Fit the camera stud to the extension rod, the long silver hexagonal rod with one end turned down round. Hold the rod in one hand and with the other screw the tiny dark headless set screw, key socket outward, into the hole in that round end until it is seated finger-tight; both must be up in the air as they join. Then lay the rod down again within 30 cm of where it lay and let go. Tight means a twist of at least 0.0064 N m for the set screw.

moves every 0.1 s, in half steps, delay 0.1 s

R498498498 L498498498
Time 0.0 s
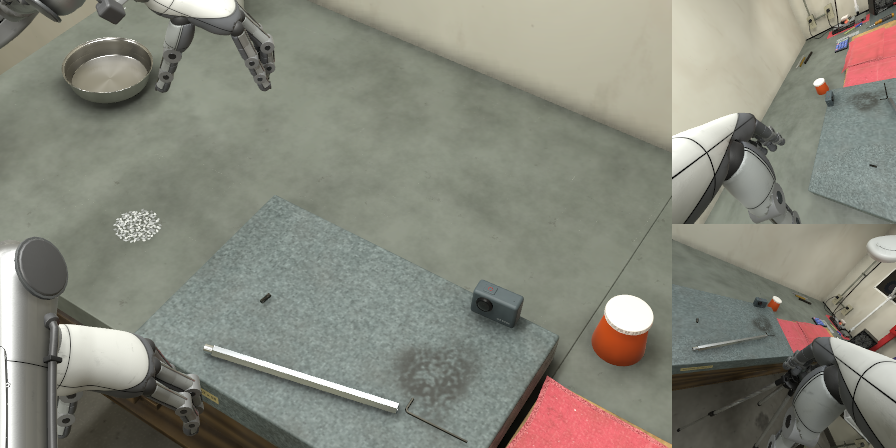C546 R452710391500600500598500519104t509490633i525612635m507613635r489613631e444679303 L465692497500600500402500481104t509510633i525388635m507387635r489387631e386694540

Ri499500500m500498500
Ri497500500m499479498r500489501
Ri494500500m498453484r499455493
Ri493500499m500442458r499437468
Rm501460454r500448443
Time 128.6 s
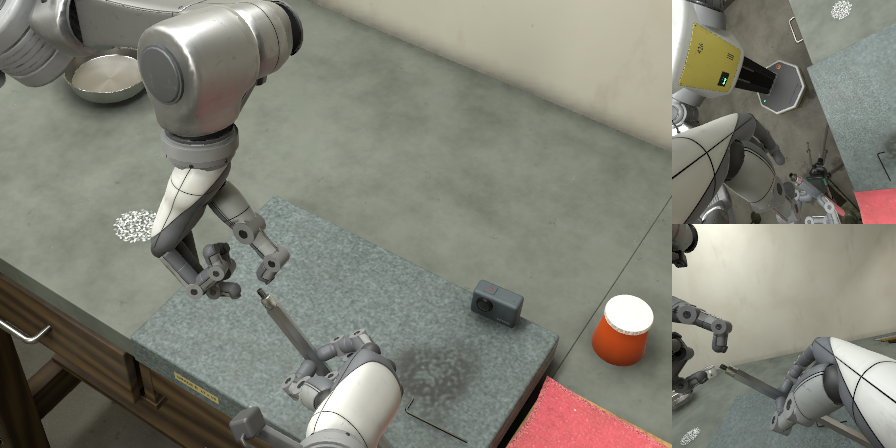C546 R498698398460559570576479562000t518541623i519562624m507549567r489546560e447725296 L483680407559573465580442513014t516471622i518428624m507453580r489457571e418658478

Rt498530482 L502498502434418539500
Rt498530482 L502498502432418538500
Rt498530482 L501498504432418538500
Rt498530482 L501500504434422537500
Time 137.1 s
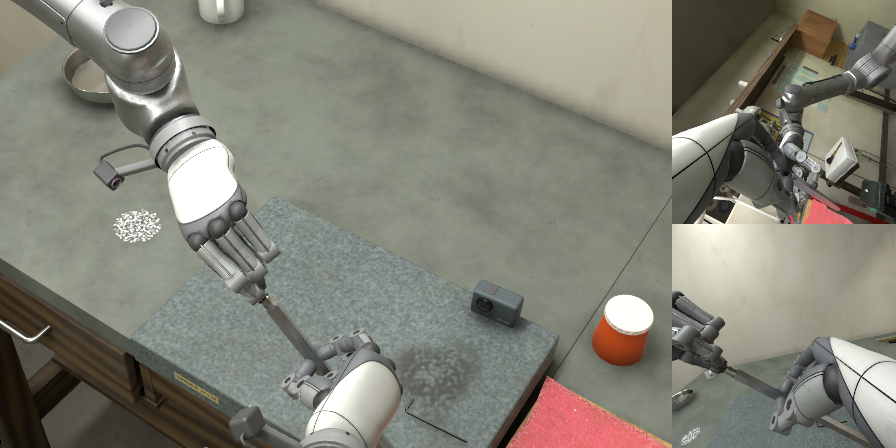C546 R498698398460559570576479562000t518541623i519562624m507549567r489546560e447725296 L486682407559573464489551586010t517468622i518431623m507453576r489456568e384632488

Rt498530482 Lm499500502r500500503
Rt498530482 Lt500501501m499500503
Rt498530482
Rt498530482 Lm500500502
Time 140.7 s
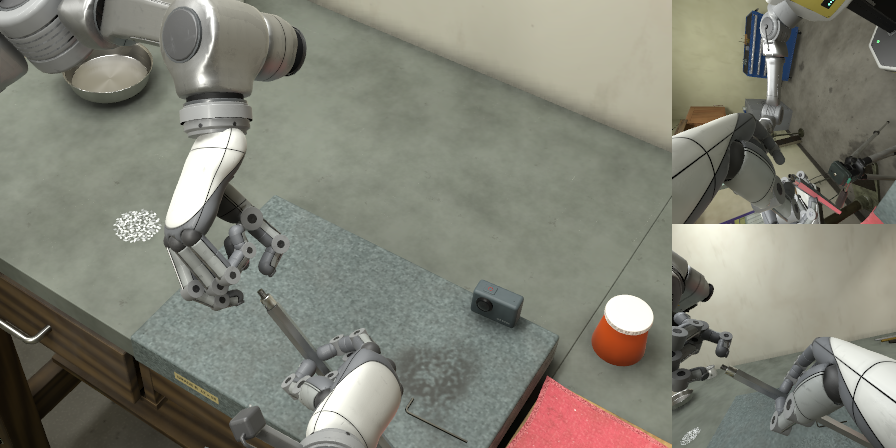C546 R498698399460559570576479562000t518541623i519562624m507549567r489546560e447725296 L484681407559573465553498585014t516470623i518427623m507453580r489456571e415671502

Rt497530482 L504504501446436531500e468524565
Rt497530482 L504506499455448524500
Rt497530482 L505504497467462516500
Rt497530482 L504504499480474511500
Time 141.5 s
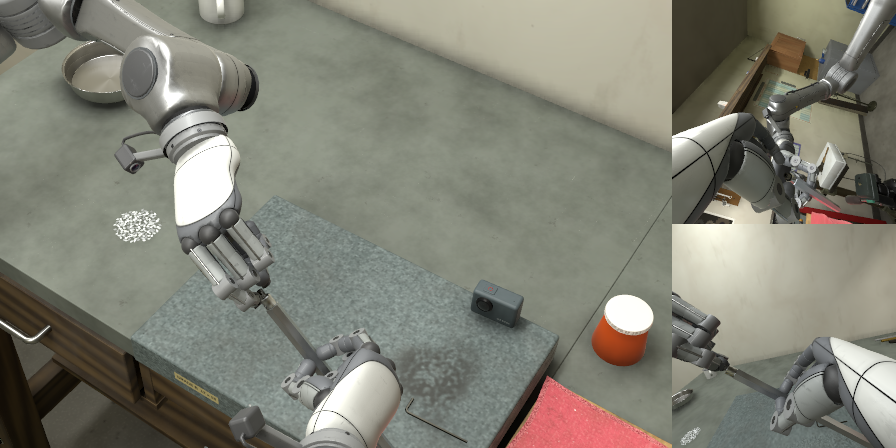C546 R498698399460559570576479562000t518541623i519562624m507549567r489546560e447725296 L485682407559573464508539592014t516470623i518427623m507453580r489456571e408673513

Rt497530482 Lt500499500
Rt497530482 L498498502t501496500i501503501
Rt497530482 Lt501495500i501504501
Rt497530482 Lt501494500i500505500
Rt497530482 Lt501494500i500506500
Rt497530482 Lt501494500i500506500
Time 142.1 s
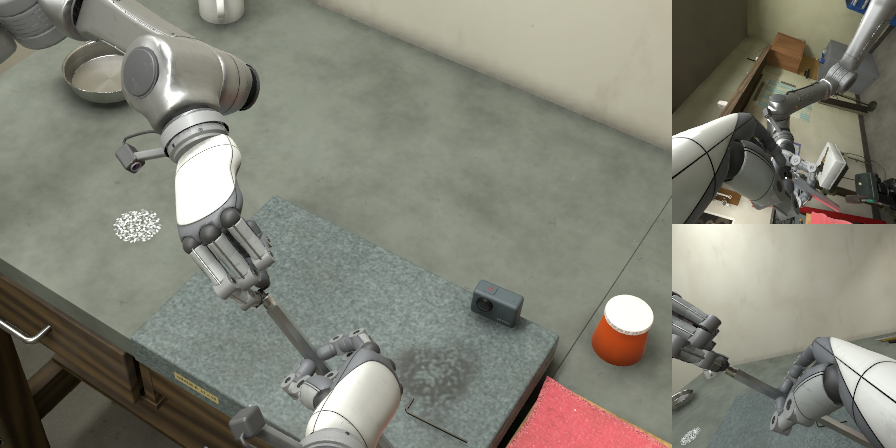C546 R498698399460559570576479562000t518541623i519562624m507549567r489546560e447725296 L486682407559573464508539592006t517465623i518432624m507453580r489456571e408673513

Rt497530482 L496498501t501494500i501506500
Rt497530482 Lt501494500i501506500
Rt497530482 Lt501494500i501506500
Rt497530482 Li501506500
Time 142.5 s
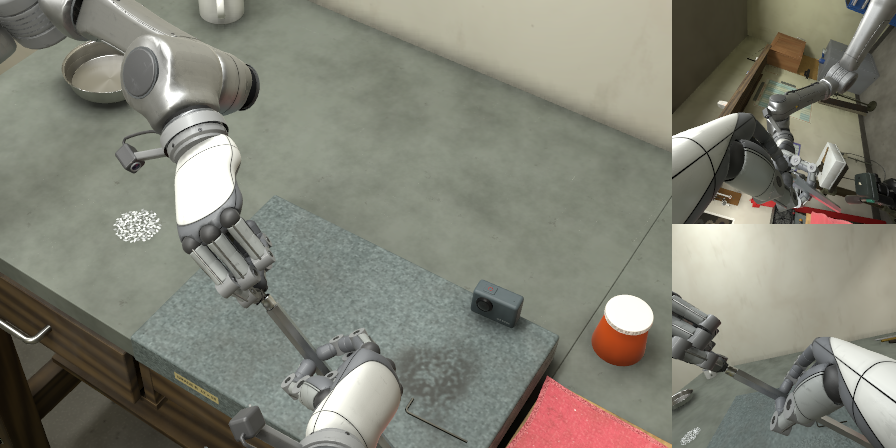C546 R498698398460559570576479562000t518541623i519562624m507549567r489546560e447725296 L485682407559573464508539592000t518458623i519438625m507453580r489456571e407673513

Rt497530482 Lt500498499i500503498
Rt497530482 Lt501495497i501505496m500500498r500500499
Rt497530482 L498500502t501492496i501507495m500500496r500500497
Rt497530482 L498500502500502498500t500495498i500503498
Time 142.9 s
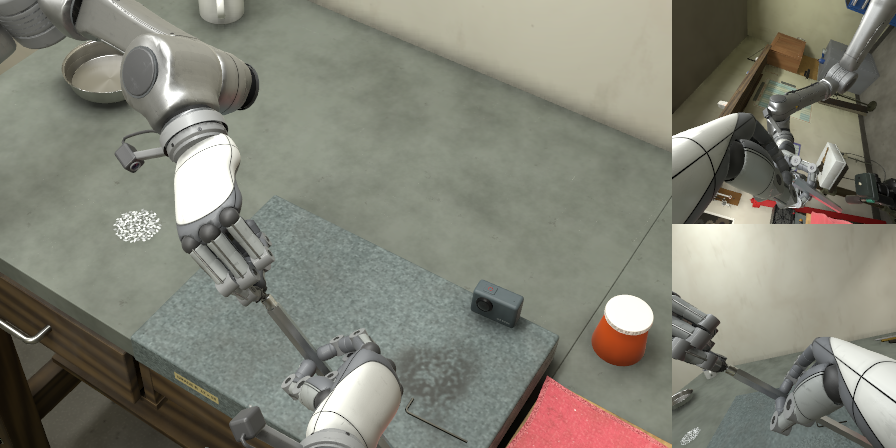C546 R498698398460559570576479562000t518541623i519562624m507549567r489546560e447725296 L485682407559573464508539592000t518456622i520441623m507453579r489456570e407673513

Rt497530482 L498498502505506497500t500494498m500500497r500500497
Rt497530482 L498498500512514492500t501493497i501505498m500500497r500500497
Rt497530482 L498498500518524489500t501493497i501506498m500500497r500500497
Rt497530482 L498500500527534485500t501492496i501507497m500500497r500499497
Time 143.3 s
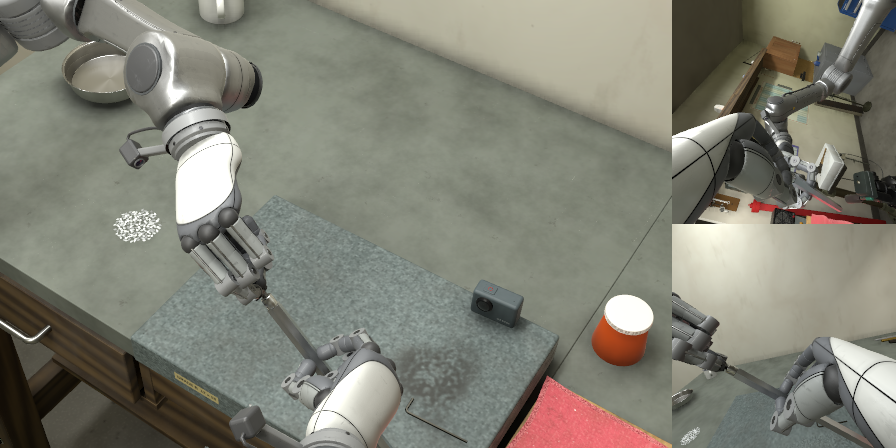C546 R498698399460559570576479562000t518541623i519562624m507549567r489546560e447725296 L485682407559572464516533593000t519456622i519441623m507453574r489456566e410674512

Rt497530482 L498500500534542480500t501492497m500500497r500499497
Rt497530482 L498498498542550473500
Rt497530482 L498498498548558470500t501492496m500500497r500499497
Rt497530482 L496498497552564469500
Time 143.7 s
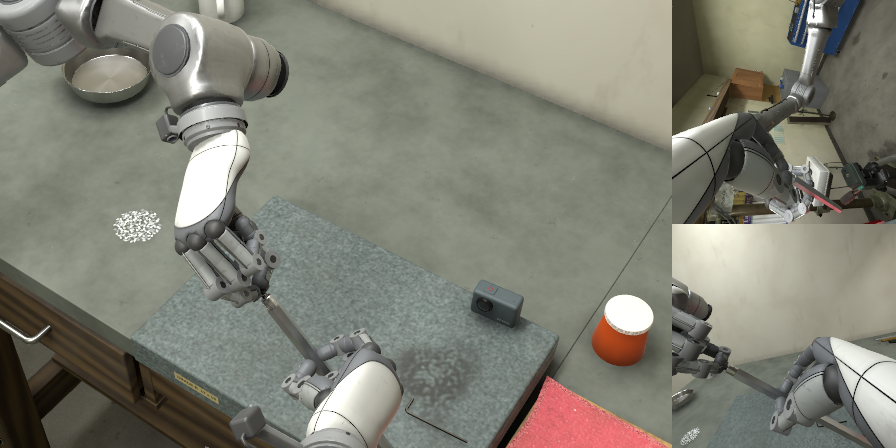C546 R498698399460559570576479562000t518541623i519562624m507549567r489546560e447725296 L486682407559572464548504587000t519456623i519441623m507453571r489455563e416672502

Rt497530482 L496500499553564467500
Rt497530482 L496500499553564467500t501491496m500499498r500499499
Rt497530482 L496498499555564467500
Rt497530482 L496498499555564467500
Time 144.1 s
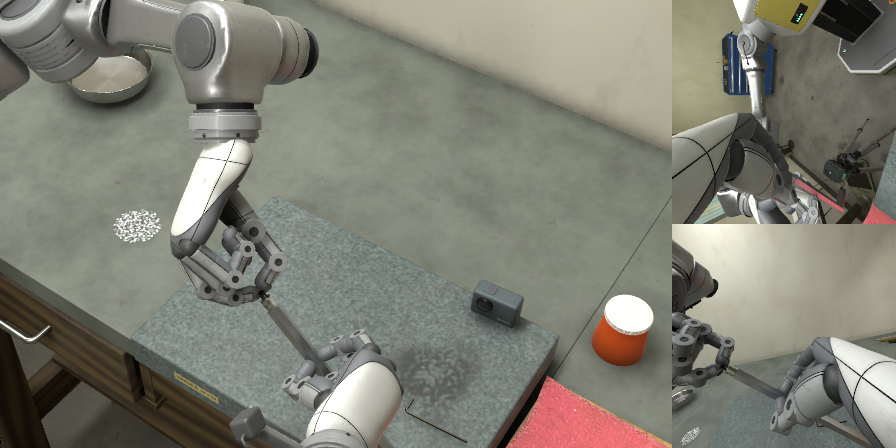C546 R498698398460559570576479562000t518541623i519562624m507549567r489546560e447725296 L485682407559572463578463551000t519456622i519441623m507452568r489454560e419665486

Rt497530482 L496498499555564467500
Rt497530482 L496500499555564467500
Rt497530482 L496500499555562465500
Rt497530482 L496500501555562465500t501491497m500499500
